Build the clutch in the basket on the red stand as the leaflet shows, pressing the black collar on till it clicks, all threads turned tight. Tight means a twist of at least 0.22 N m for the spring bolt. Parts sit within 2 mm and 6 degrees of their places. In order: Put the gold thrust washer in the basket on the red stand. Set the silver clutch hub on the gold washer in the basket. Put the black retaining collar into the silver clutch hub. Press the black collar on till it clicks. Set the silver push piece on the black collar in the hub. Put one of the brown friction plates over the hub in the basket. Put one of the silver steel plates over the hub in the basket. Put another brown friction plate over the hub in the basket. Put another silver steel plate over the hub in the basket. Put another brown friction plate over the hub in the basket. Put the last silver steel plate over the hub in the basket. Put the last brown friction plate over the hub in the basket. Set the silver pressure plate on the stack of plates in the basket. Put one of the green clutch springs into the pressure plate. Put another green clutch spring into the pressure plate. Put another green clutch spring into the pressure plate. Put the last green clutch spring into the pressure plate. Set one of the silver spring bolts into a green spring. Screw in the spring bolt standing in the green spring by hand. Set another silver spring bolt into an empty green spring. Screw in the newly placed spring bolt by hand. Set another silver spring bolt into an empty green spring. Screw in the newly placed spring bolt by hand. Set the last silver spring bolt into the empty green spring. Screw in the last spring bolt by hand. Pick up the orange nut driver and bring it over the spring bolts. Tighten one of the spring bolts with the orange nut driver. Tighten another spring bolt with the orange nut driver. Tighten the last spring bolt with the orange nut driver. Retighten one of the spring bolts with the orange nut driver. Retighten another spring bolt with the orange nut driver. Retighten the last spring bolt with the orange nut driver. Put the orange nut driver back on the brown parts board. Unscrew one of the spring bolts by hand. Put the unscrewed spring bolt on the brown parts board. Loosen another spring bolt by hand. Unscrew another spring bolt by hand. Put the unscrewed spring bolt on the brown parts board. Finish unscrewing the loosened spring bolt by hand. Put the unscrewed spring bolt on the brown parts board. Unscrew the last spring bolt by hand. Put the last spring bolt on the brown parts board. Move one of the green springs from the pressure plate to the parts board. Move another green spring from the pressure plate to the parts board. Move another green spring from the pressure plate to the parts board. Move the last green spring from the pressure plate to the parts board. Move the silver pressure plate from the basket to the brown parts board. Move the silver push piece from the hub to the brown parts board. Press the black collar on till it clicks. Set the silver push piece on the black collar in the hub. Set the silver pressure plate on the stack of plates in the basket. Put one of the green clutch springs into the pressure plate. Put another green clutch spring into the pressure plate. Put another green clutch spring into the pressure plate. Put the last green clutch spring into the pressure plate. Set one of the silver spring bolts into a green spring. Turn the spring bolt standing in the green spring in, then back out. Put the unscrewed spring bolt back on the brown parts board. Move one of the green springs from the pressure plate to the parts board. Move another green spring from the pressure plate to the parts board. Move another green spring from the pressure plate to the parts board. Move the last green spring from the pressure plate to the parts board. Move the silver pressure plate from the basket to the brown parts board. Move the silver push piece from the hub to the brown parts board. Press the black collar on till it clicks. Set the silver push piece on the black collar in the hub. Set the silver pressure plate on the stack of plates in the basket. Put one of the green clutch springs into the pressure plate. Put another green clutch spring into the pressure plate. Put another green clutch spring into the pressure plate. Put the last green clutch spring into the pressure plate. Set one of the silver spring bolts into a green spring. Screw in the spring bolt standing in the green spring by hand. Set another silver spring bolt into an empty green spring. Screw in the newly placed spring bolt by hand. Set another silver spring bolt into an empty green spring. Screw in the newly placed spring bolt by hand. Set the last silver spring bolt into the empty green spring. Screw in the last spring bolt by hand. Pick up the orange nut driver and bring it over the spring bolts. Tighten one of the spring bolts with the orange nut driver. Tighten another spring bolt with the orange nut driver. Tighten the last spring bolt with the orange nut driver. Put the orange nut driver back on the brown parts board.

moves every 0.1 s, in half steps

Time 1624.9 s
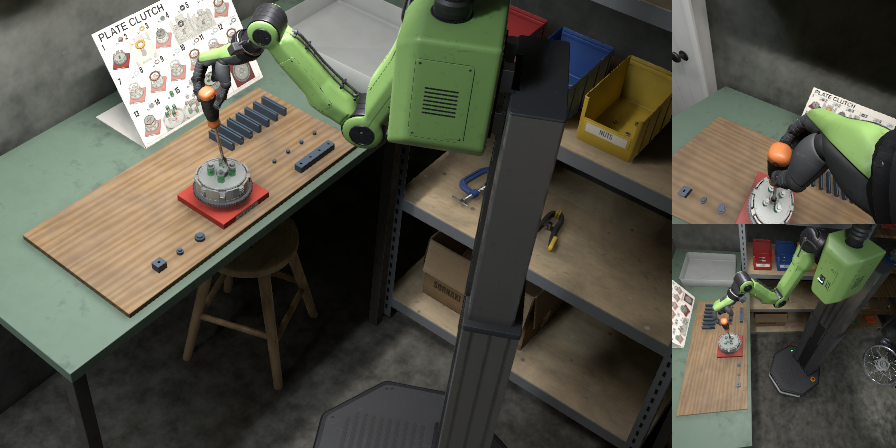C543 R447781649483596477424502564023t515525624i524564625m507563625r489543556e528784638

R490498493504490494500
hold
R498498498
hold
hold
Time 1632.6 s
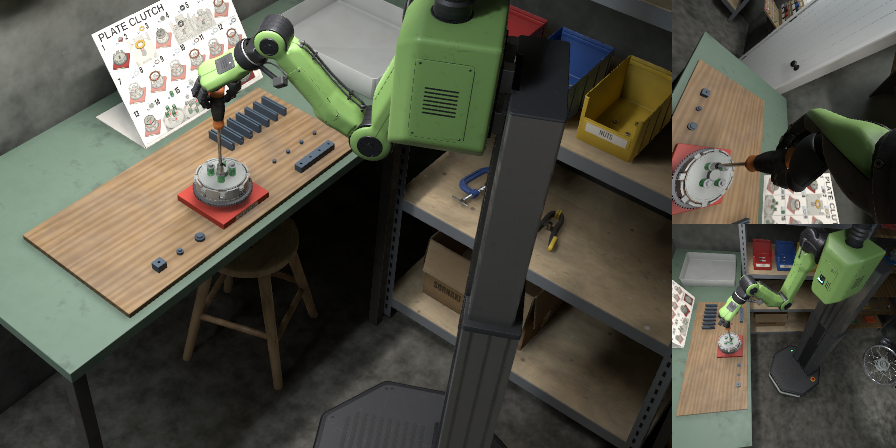C543 R451783651486589543405499470023t515526624i524565625m507562625r489543556e532787631

R500504502
hold
hold
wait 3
Rt502525492i499490497m499485492
Rt504538484i498483495m498479488
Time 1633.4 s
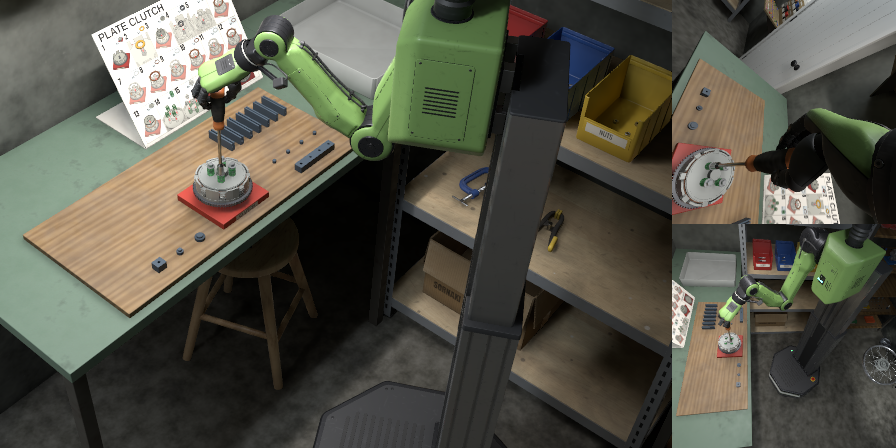C543 R451784651486589543405499470022t515526624i524565625m507562625r489543556e533787631

Rt504539483
Rt504540482i497482494m496478487
R500500500498504500500i496484495
R500500502494506498500t504540482m494478487
R498500502492510498500
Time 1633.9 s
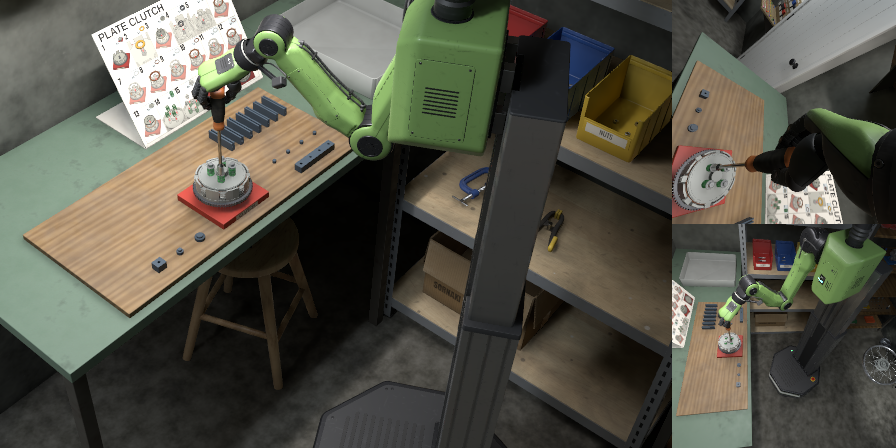C543 R451784651487590541404499473021t516527624i525564625m508562625r489543556e532787631

R498500504490512497500i496482494
R498500504490514497500
R498500502490514497500
R498500502490514499500
R498498502490514499500
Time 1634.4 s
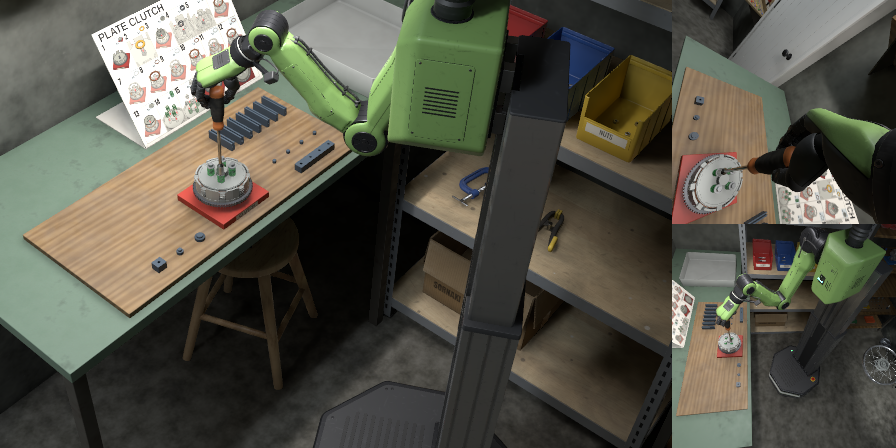C543 R450784652494594533401499484021t515527624i524564625m507562625r489543556e530786633

R498498502490514499500
R498500502490514499500
R498498502490514499500
R500498502490514499500
R500498502490516499500t508540482m498478488
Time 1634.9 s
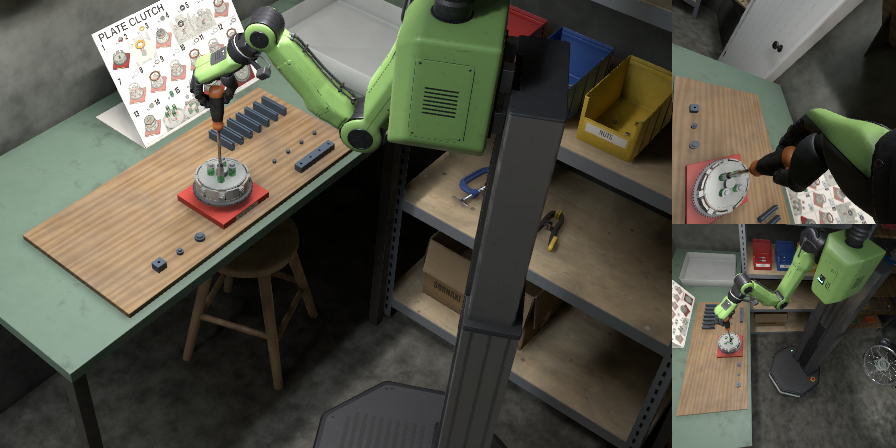C543 R450784652499597525400500496021t512526624i524563625m507562624r489543556e528785634

R500498502490516499500
R500498502490516499500
R500498502490516499500t511540482
R500498502490516501500
R500498502490516501500
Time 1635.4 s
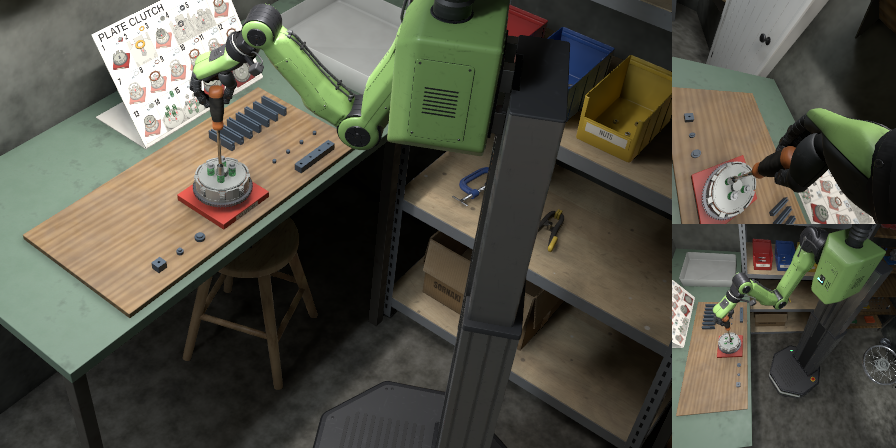C543 R450784652501599516400500509021t510526624i524562625m507562624r489543556e526784636

R500498502490516501500t513541481m498477488
R500498504490518499500
R500498502490516501500t515541481
R500498502494512500500m500479489
R500498502496508500500
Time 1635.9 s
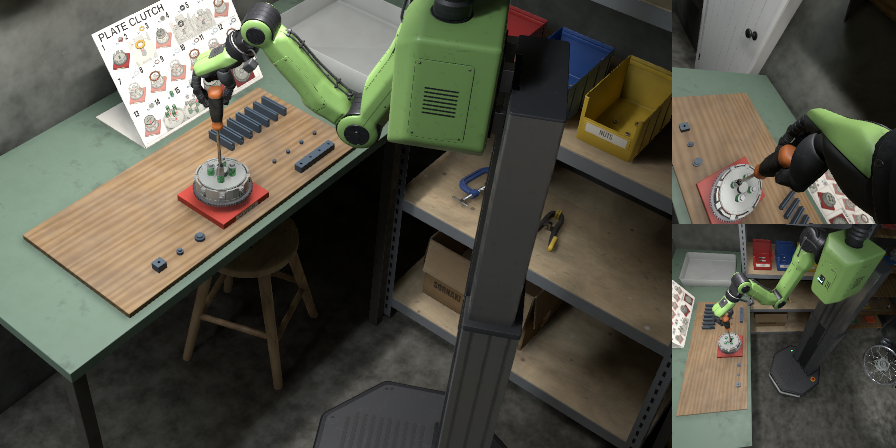C543 R450784652503600509402501520019t510527624i525563625m506561624r489543556e526784637

hold
Rt515540481i496482493
hold
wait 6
R502500500500500500500t508521493i499490496m498489495
Rt499500500i500499500m500499500
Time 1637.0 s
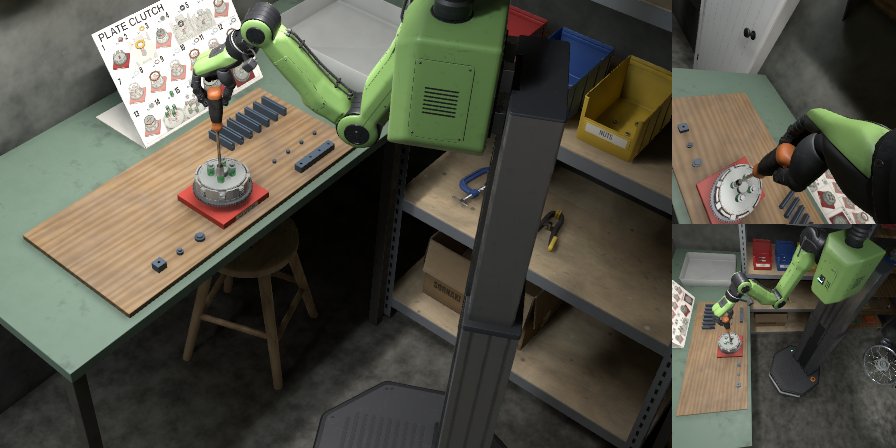C543 R450784652502600508402501520019t513527624i525564625m506560624r489543556e526784637

Rt500498500i500501500m500502500
Rt500497500i499502500m501503500
Rt501497500i499504500m501504500
Rt501494500i499508500m500508501r500499502
Rt502488500i500514500m500516501r500499505
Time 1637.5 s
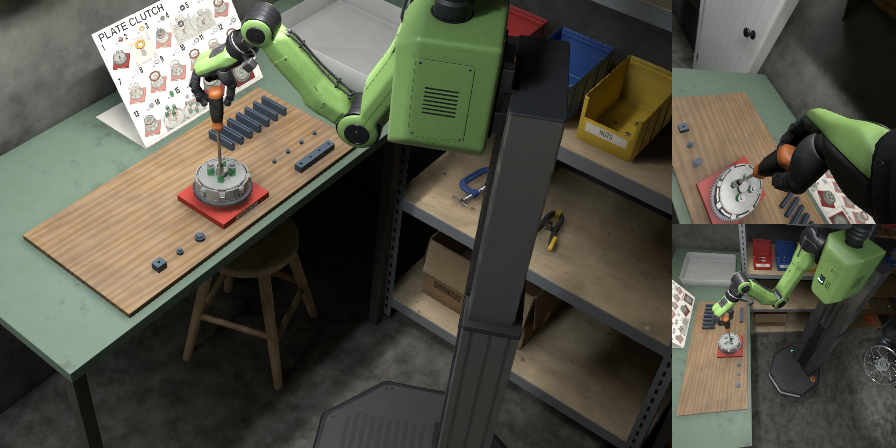C543 R450784652503600508402501521033t513521624i523571626m507567625r489543557e526784637

Rt502491500i500511500m499514501
Rr501499505
Rt501499500r501499505
Rr500499504
Rr500499503
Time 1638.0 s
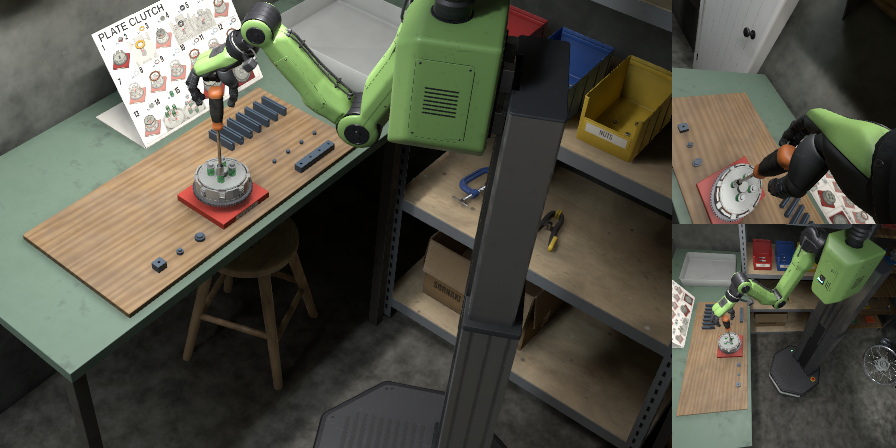C543 R450784652503600508402501521051t515514624i524580626m507579625r490541565e526784637

hold
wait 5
R500500498502496500500t500504500i500498500m500498500
R502500494506490500500t501515499i500492499m499493499r500500498
R503498490510482499500t500505500i500497500m500497500r500499500
R503498488512478499500t501516497i499491498m500492498r500500498
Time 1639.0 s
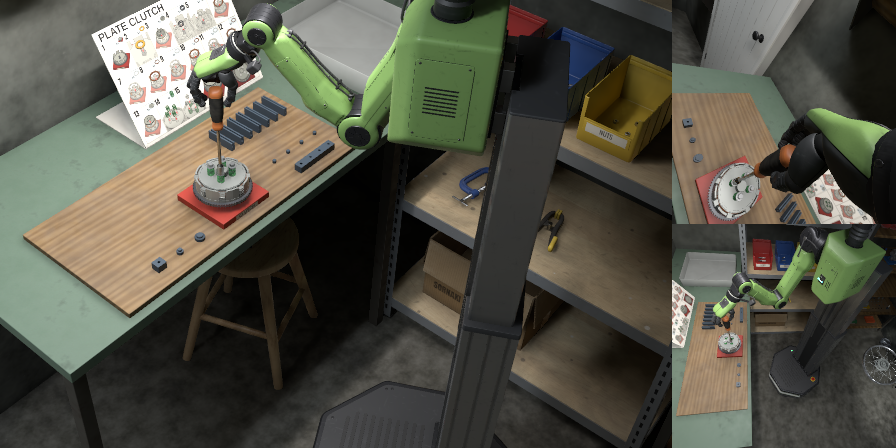C543 R451783651502599513401500512037t516523624i524575625m506574625r490540565e526784636

R501498490510482499500t499494500i500502500m500502500r500500501
R502498492508486500500t499493501m500503501
hold
hold
hold
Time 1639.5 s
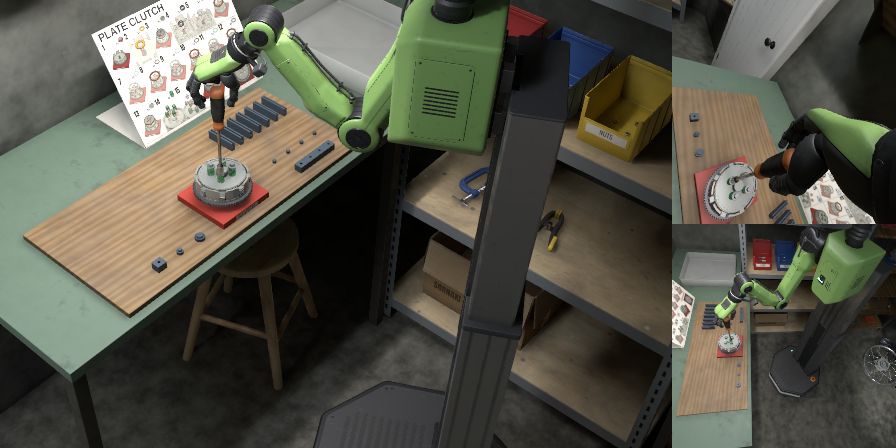C543 R451783650501598518400500504044t515517624i523576625m506576626r490540566e527784634

Rt500506500i500496500m500495500
hold
Rt500506500i500496500m500494500
R500500500t500505500i500496500m500494500
Rt500504500i500496500m500494500
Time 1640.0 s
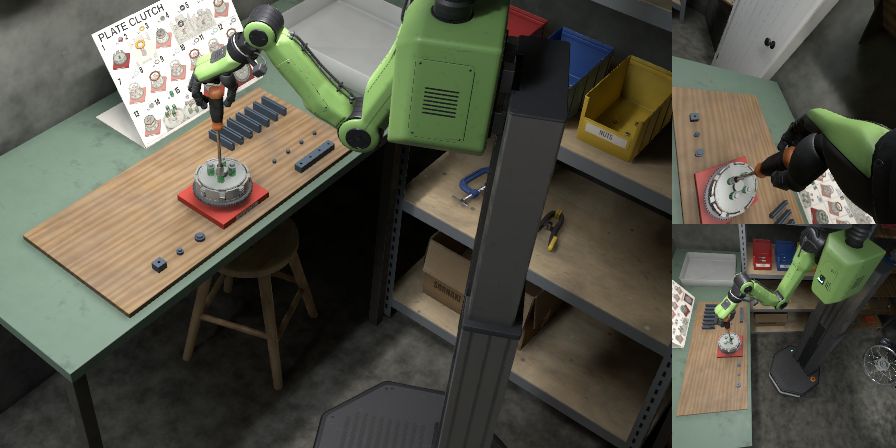C543 R451783650501598518400500504029t515525625i523570625m506569626r490540566e527784634

Rt500504500i500496500m500494500
Rt500499500i500496500m500499500
Ri500496500
Ri500496500
Ri500496500
Ri500496500
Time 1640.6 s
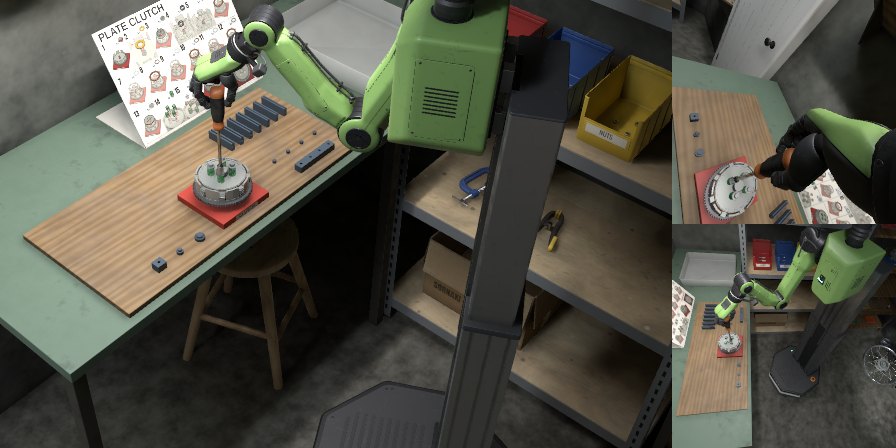C543 R451783650501598518400500504027t515523625i524563625m506567626r490540566e527784634

Rt501510498i500497499m500495498
Rt502525493i499491497m499488496r500500498
Rt503529491i498489496m499487495r500500497
Rt503531489i498486495m499485494
Rt503532487i497484494m500484493r500500497
Rr500500497
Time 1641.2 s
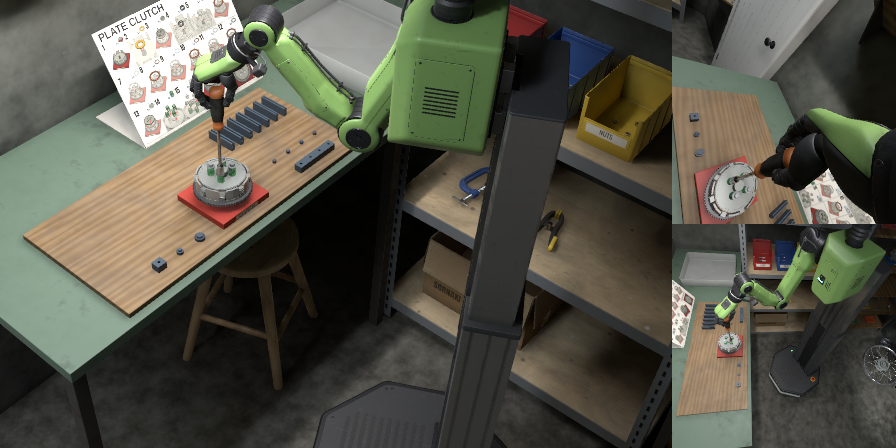C543 R451783650501598518400500504022t515527624i524563625m506565625r490540562e527784634

hold
Ri498484494r500501497
hold
hold
R500500502498502500500r500501498
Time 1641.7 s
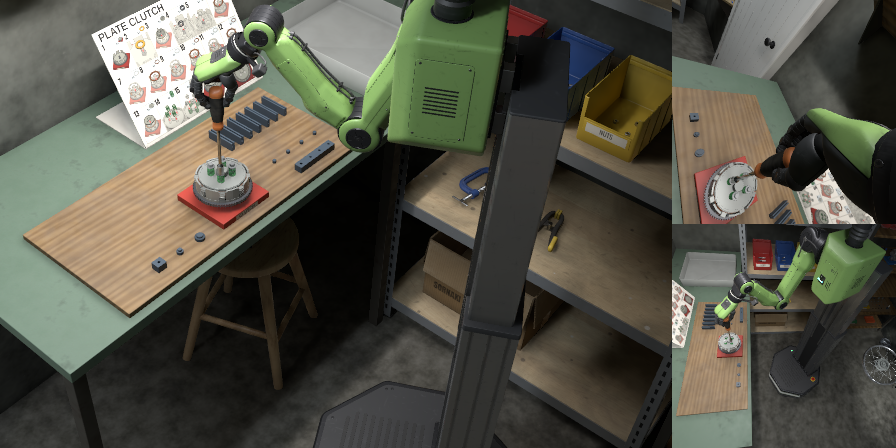C543 R451783650501598518400500504022t515528624i523563625m507566625r490541558e527784634

R500500504498506500500
R500500506496508500500
R500500506496508500500r500501499
R500500508496508500500
R500500508498508500500t505533486i498483494m498482492
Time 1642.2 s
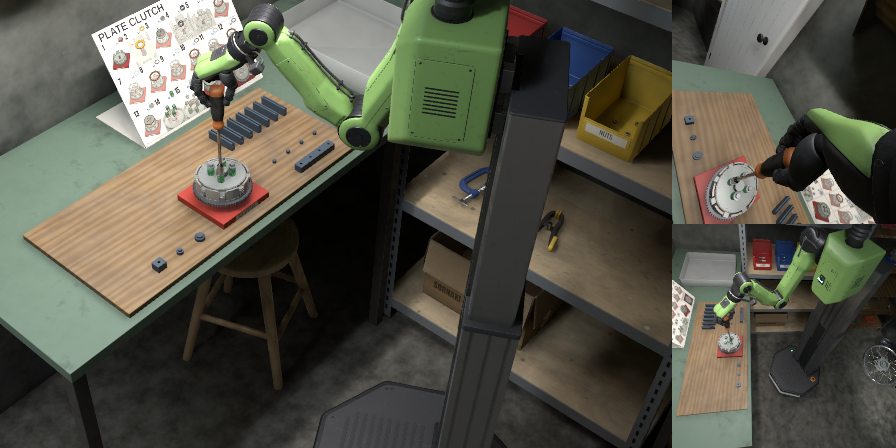C543 R451783651501599515401500511022t514527624i524563625m507566625r490543556e527784636

R500500508496508498500t506537484i497481493m498480491
R500500508496508498500t507541480i497480491m498478489
R498500508496508500500t508543478i496479491m499477489
R500500508496508500500
R501500510496510500500i497481492
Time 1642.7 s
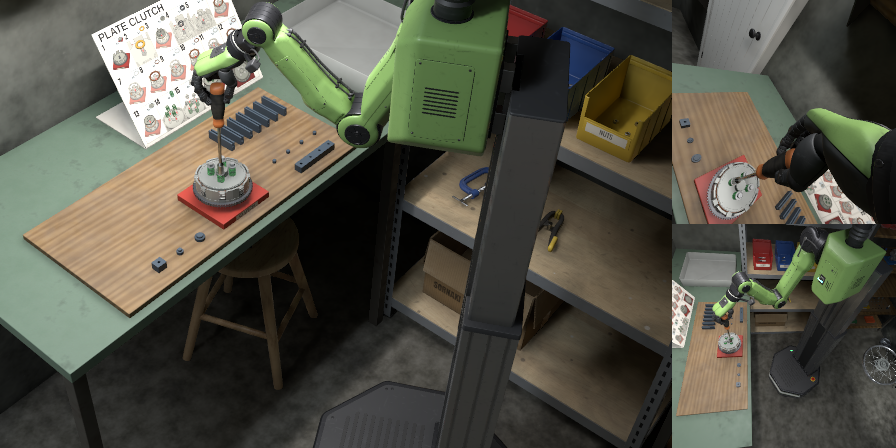C543 R451783652503599511402501517021t510527624i522561624m503566625r490543556e526784637

R501500510496510500500
R501502512496510498500
R501502512498510498500t513544478
R501502512498508498500
R503502510498508500500
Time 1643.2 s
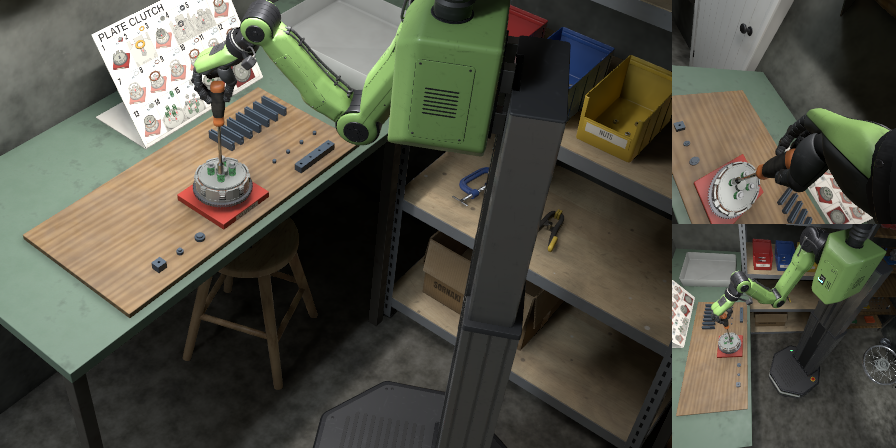C543 R450783654504600508403502523021t510527624i524560624m503566625r490543556e526783639

hold
hold
hold
Rt514544477m502477489
hold
hold
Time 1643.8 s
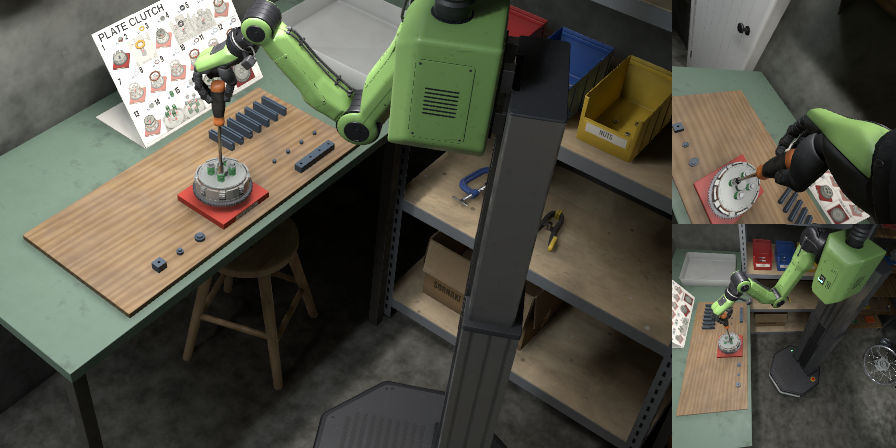C543 R451783654503600508403501525021t510527624i524560624m501565625r490543556e526783639

hold
R500502500498502500500t512543478i495478490m506478488
R500502494496502500500
R499502488496502502500
R499500484496500502500t508544478i500477491m498479490
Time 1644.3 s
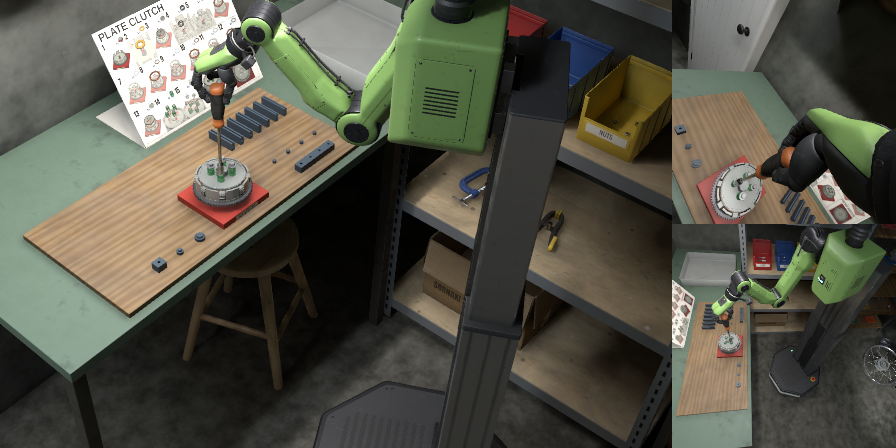C543 R450783652503600506403501525022t515527624i520563625m509565625r490543556e526783638

R499500486496500502500
R499500488496500504500
R500498492
hold
hold
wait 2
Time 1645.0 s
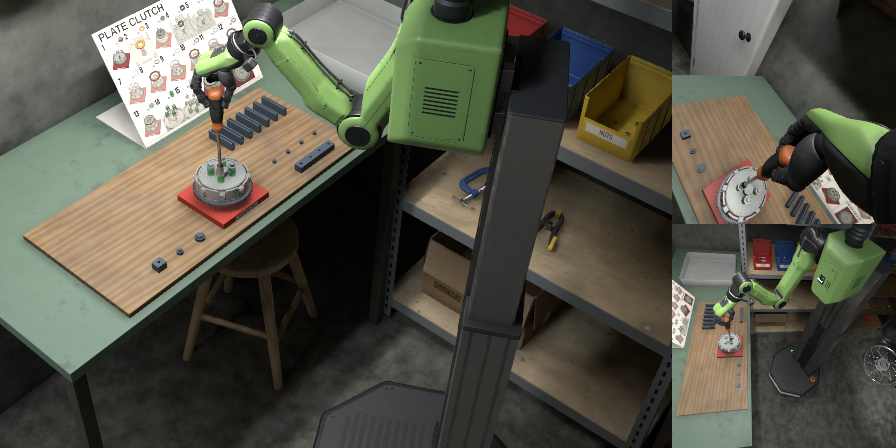C543 R450783650501600504403500525022t516527624i523563625m509565625r490543556e526784636

hold
hold
R498498496
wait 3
R500496498496506500500
R500498498494508502500
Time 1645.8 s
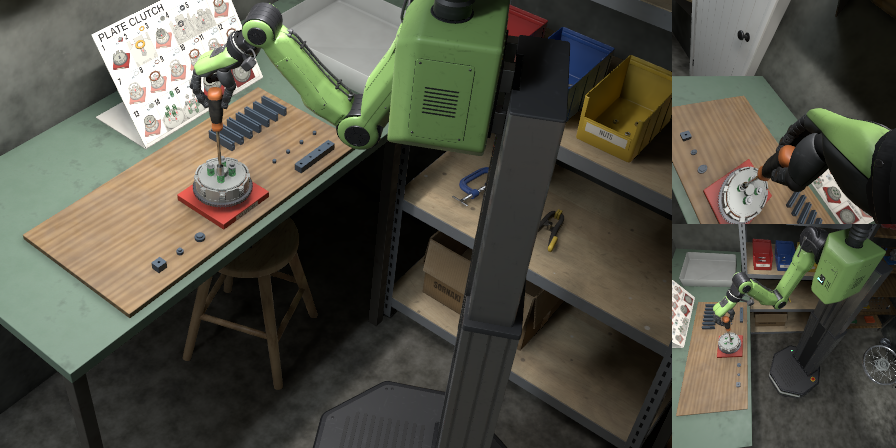C543 R450783650501600502404500527022t516527624i523563625m509565625r490543556e526784636

R500498500494512502500
R502496500492512502500m496478489
R502498500492514502500
R500498498492514502500
R500498498492512502500
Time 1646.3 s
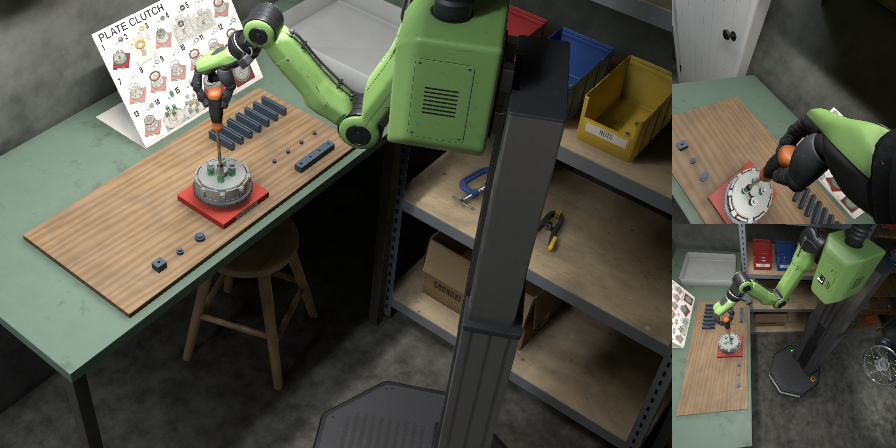C543 R450783650499600496407500536022t513527624i524563625m510566625r490543556e527784637

R500498498494510502500
R502498498496506502500
Rt512544477m494476488
hold
R500498498498502500500
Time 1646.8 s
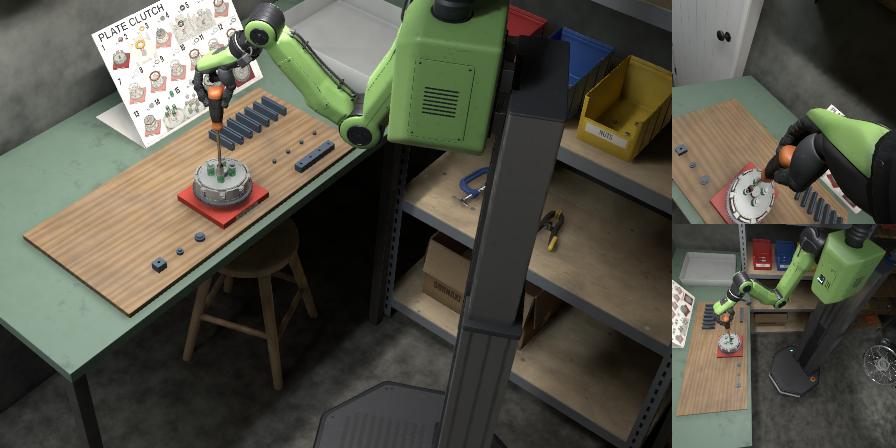C543 R450783650498600495408500539021t512528624i523563625m504566625r490543556e527784637

hold
Rt514543478i497478490m501478490
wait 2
R500496500498504502500
R500496500496508502500
R502498500492512502500
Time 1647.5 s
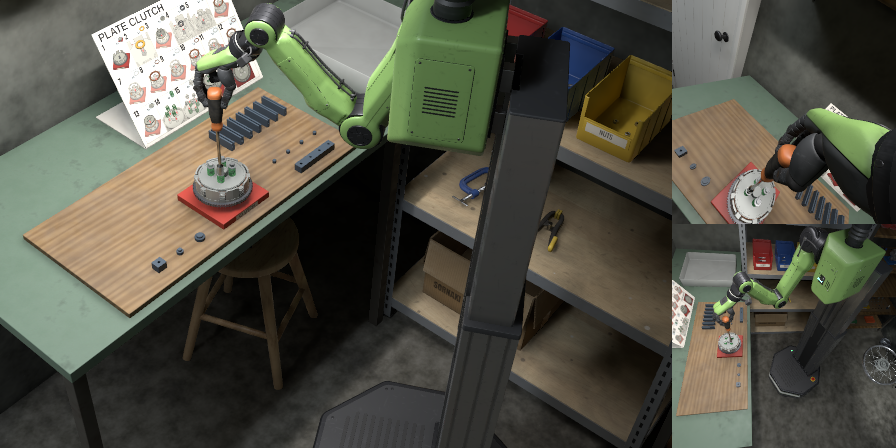C543 R450783650497600493409500541021t513528624i525562625m503565625r490543556e528784637

R502498500492514504500
R502498500492512504500
R502498500494510502500
Ri495477489
R500498500498504500500
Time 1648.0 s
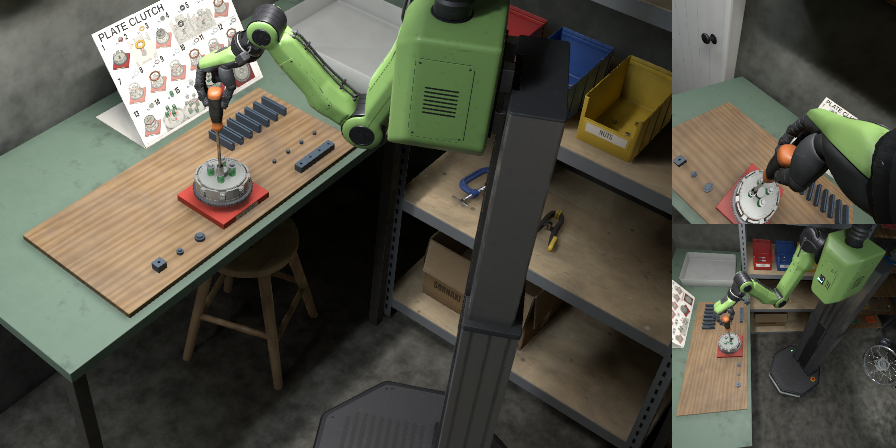C543 R450783650494599489412500548021t511528624i524562625m503565625r490543556e529785637

Rt516543477
hold
hold
R500498500500500500500
R500498498504496498500
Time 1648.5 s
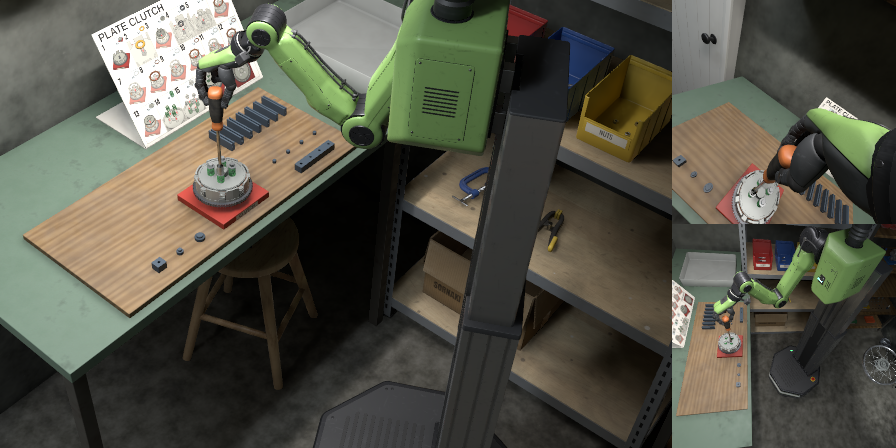C543 R450783650494599489412500548021t510528623i521563625m502565625r490543556e529785637

R500498498506490496500
R500498498508486496500
R500498498510484495500
R500498498510484495500
R500498498510484497500
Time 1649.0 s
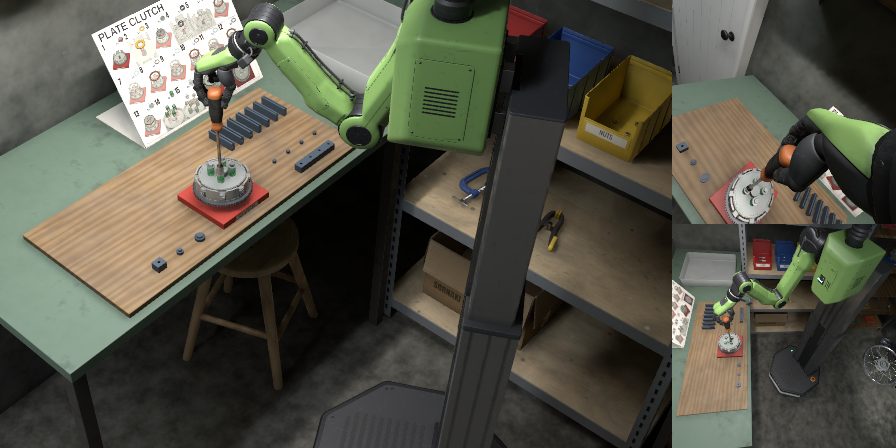C543 R450783650499600497406500535021t514528624i520564625m502565625r490543556e527784637

R500496498510484497500
R500496498510482497500
R500498498510484497500t511543478m503480490
R500498500508486498500
R500496500508490498500t508542478
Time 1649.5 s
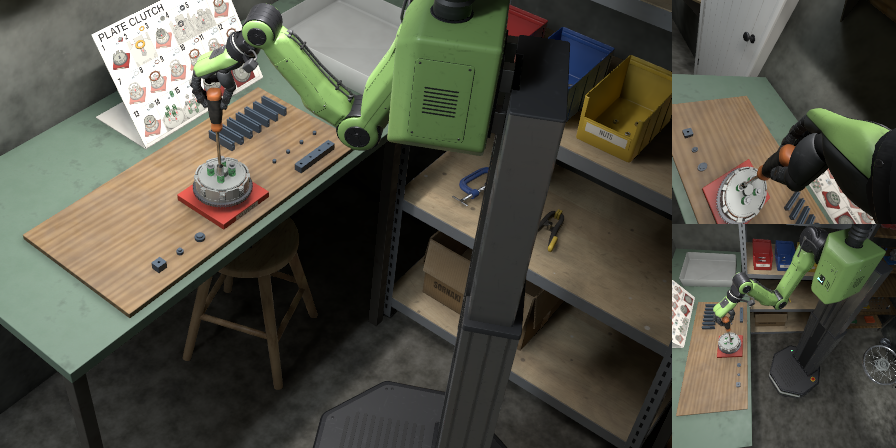C543 R450783649501600506402500521021t518528624i520565625m503564625r490543556e526784635

hold
Rt505542478
hold
hold
Rt503536484i500478491m503484492r500500499
Rt502529489i501482494m503487494
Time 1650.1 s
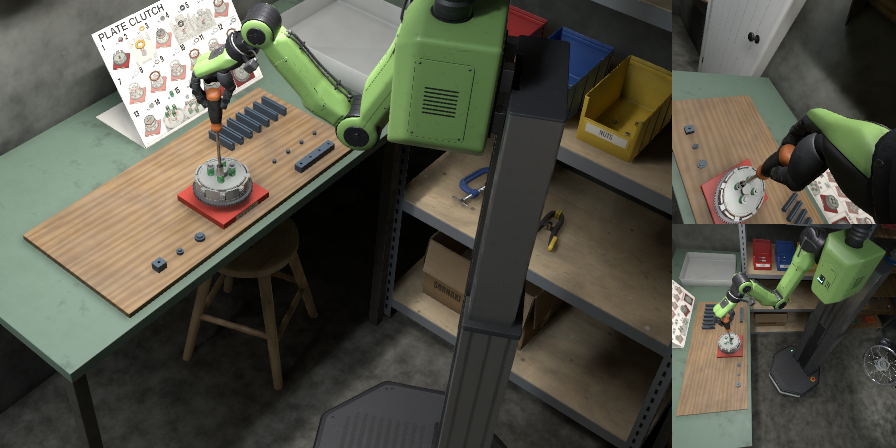C543 R450783649502600507402500518021t518528624i521565625m504564625r490543556e526784635

Rt500525492i501484495m502489496
Rt499520494i499487495m501492496
Rt498513497i498490497m501495498r500501500
R500500500500500500500t499512497
Rm501495498
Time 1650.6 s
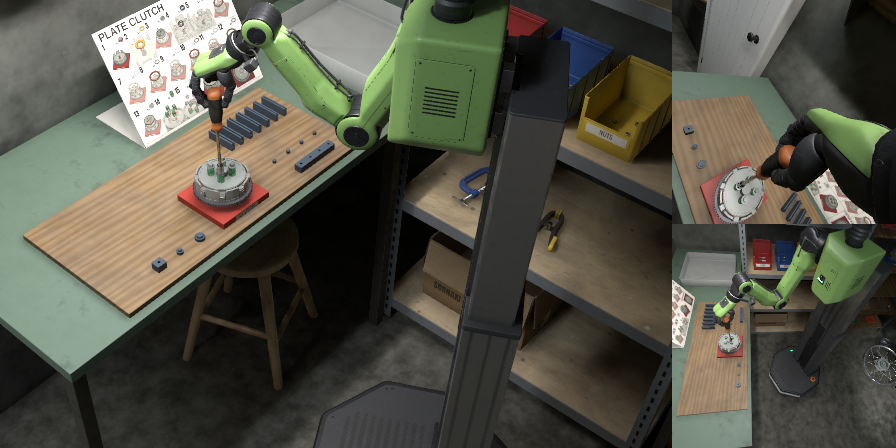C543 R450783650502600508402500518023t515526624i524564625m506565626r490544555e526784635

Rt501512497i498492497
Rm500496498
Rt501511498i498493498
R502502500
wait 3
R500492500
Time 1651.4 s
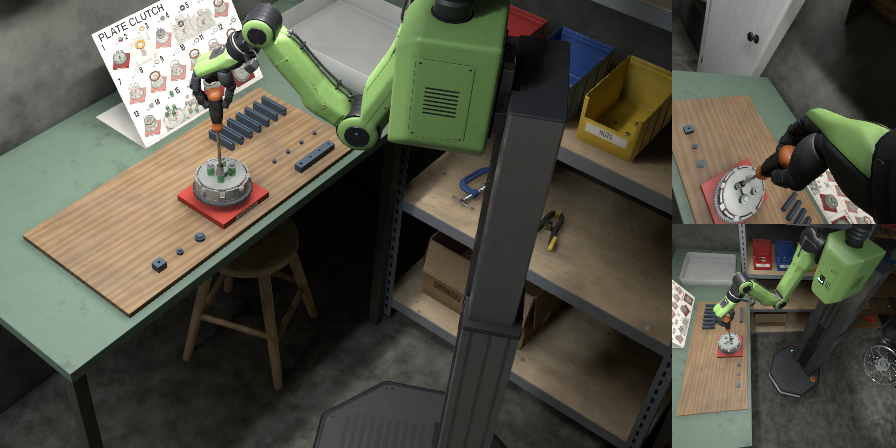C543 R450783650502600508402500519024t515526625i524564625m506565625r490544555e526784635

R500484500t500510498
R500480502498506502500t500511497
R502486506496510502500
R507492510496514500500
R511494513496514500500
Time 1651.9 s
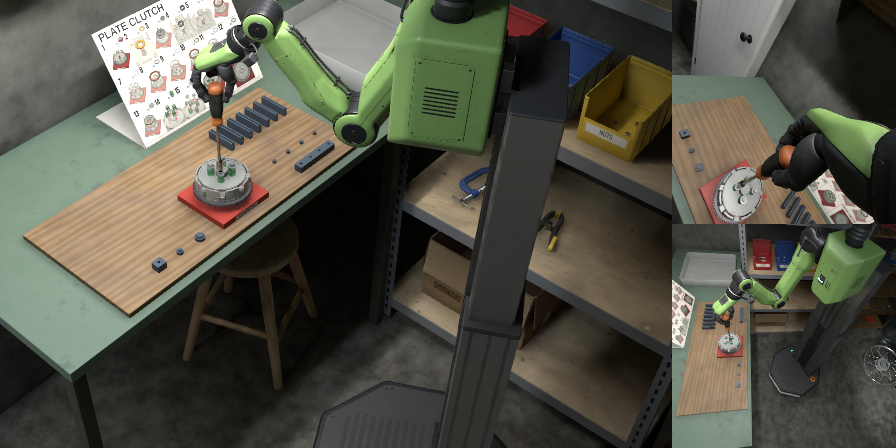C543 R451780651501600505403500524024t514526624i524564625m506566625r490544555e525783637

R519496523498518500500t502513497i498492498m501494498
R528500528500518500500t502514497i498491498
R528500526500516500500t502515496i498490497m501493497
R521500519500512500500
R511498511500508500500
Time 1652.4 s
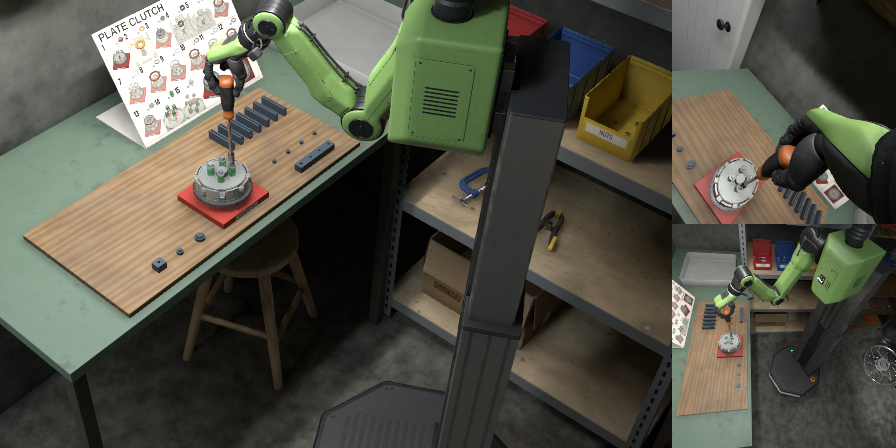C543 R456780656501600504407500537023t515526624i524563625m507565625r490544555e529784643

hold
R500500500
hold
hold
hold
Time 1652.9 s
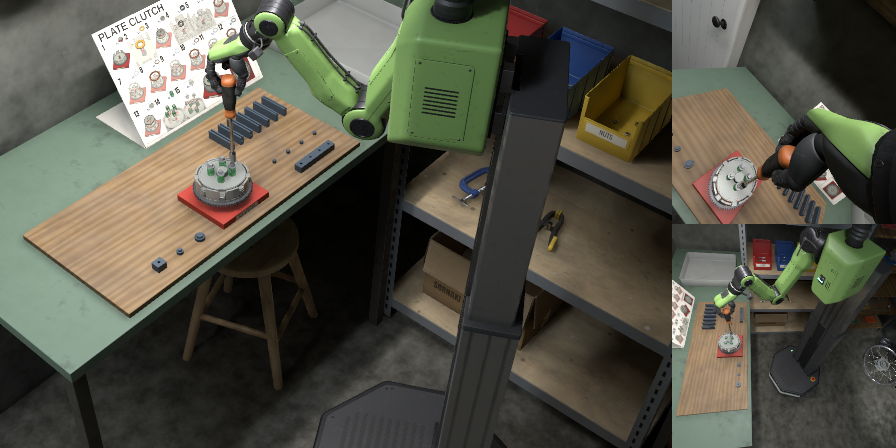C543 R457780657502600504408500539023t515526624i524563625m507565625r490544555e529784644

R498500496500498500500
R498500494
R496498494500496500500
R498498494
R498498496500498500500
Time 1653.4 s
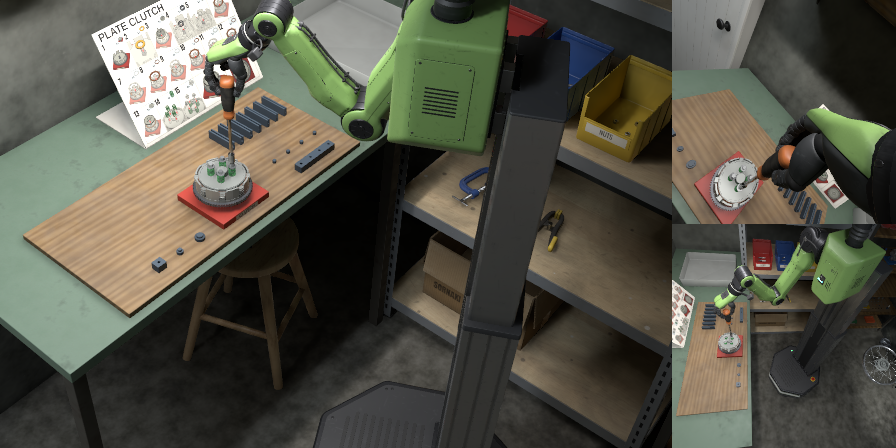C543 R456780656502600504407500537023t515526624i524563625m507565625r490544555e529784642

R500500498
R500504500
R500508500
R500510500
R500508498
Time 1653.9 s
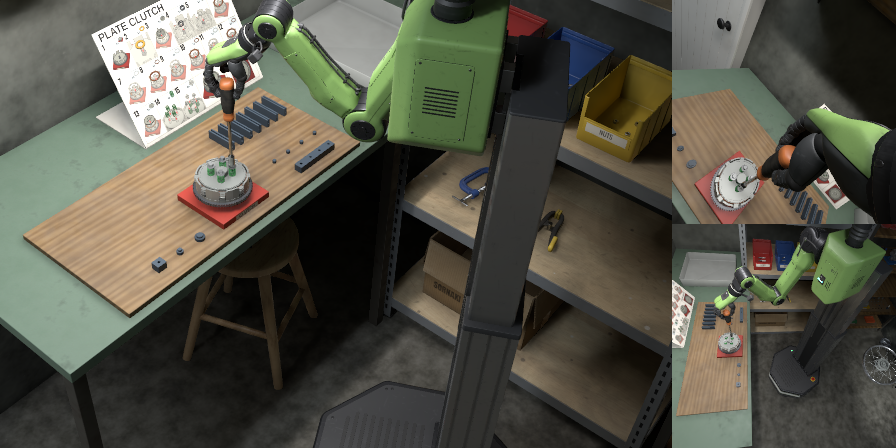C543 R456781656501600504407500537023t514526624i524563625m507565625r490544555e530784642

R502506498
Rt503515496m500494498
hold
hold
hold
R500504500502496498500
